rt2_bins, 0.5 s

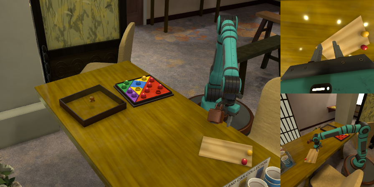R 580 470 107, 0 -1 -100, -16 99 0, 35. Base. Camera 1700 1205 1041, -53 -68 -51, -79 61 0

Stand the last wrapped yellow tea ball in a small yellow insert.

0 127 219 108 127 129 121 174 128 128 128
